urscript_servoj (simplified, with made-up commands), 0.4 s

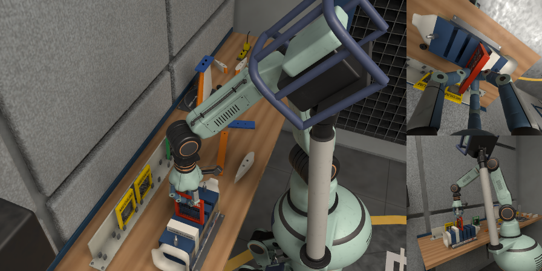R joints -43 2 114 -8 59 -44, 281 252 227, -1 -1 -100, -1 100 -1, 6, tips 0 -16 146, 6 5 144, -7 5 143. Torso joints 227. Base. Camera -30 873 1148, 28 -67 -69, -92 -39 0
servoj([-0.7419, 0.0307, 1.9829, -0.1381, 1.0226, -0.7690])
rq_move(245)
set_thumb([0.000, -0.016, 0.146])
set_index([0.006, 0.005, 0.144])
set_middle([-0.007, 0.005, 0.143])
set_torso([0.227])
set_base([0.000, 0.000, 0.0000])

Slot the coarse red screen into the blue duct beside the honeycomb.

servoj([-0.7281, 0.0815, 2.0420, -0.1473, 0.9121, -0.7645])
rq_move(242)
set_thumb([0.000, 0.010, 0.130])
set_index([0.001, -0.013, 0.135])
set_middle([0.000, -0.013, 0.133])
